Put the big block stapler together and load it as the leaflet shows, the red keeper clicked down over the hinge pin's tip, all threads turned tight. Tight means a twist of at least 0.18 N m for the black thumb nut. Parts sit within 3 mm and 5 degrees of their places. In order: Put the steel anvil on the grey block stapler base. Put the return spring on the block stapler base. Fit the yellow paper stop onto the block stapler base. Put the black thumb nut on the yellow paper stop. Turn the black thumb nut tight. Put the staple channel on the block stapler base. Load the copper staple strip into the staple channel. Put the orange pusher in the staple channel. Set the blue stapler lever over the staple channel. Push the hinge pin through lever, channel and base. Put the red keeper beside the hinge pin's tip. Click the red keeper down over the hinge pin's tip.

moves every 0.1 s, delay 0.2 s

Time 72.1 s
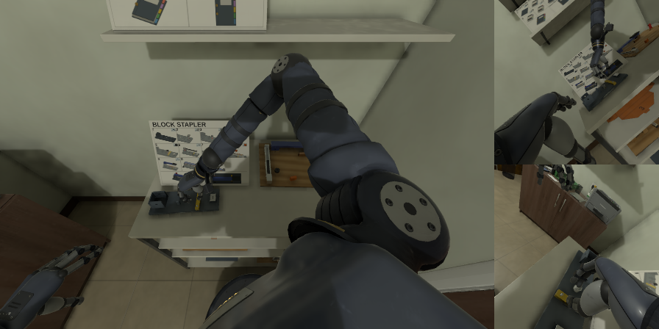C549 R446644332499600495401498487023t516528625i524566625m506566625r490540565l478539557e524540353 L395628267507591542485542411096t515512623i521394624m504394625r487393622l472396602e380551160 E459549

R501500500t499496500i500504500m500504500
R506500502500498500500t499495500i500505500m500505500l501500501
R513501505501497500500l501500501
R515501505501496500500m500502500e510497501
R516501505500496500500t500499500e514501501
R516501504500496500500e522507502
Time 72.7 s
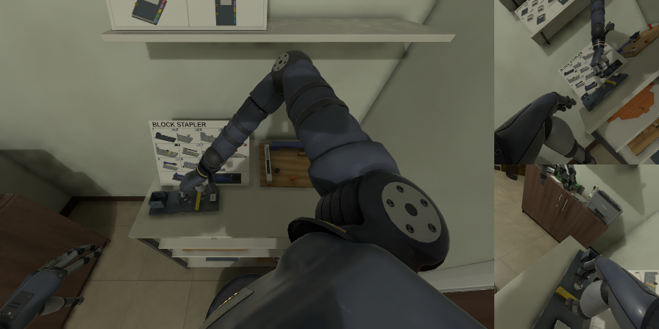C549 R448644332499600495401499485031t515524625i524570625m506570625r490541566l478539559e525538353 L395628267507591542485542411096t515512623i521394624m504394625r487393622l472396602e380551160 E459549

R517502503500496500500e530514503
R517502502500495500500
R517501502500495500500
R517500502500495500500
R526502503500494500500e543524497
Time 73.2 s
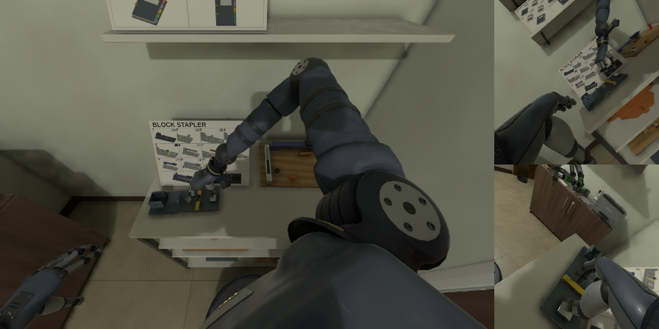C549 R457645334500600495403499478033t515523625i524571625m506571626r490541566l479539559e538543354 L395628267507591542485542411096t515512623i521394624m504394625r487393622l472396602e380551160 E459549

R541503504500490500500e559533490
R552504507501488500500e562526485
R555504510501487500500
R552504514501486500500
R549503519501486500500
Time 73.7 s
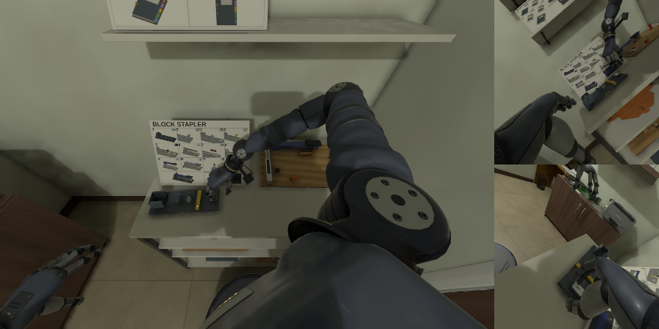C549 R475646337500600496407499463033t515523625i524571625m506571626r490541566l479539559e563556351 L395628267507591542485542411096t515512623i521394624m504394625r487393622l472396602e380551159 E459549

R546503525500487500500
R543504531500487500500
R541504535501487500500
R540504537501487500500e504497498
R539503537501487500500
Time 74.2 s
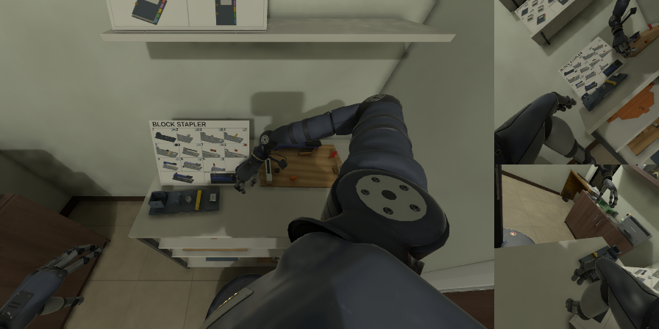C549 R499648346500600497417499444033t515523625i524571625m506571626r490541566l479539559e581558342 L395628267507591542485543411096t515512623i521394624m504394625r487393622l472396602e380551160 E459549

R538502537501486500500
R539504537501486499500
R538504537501487499500
R535505533501489500500
R529505528501490500500
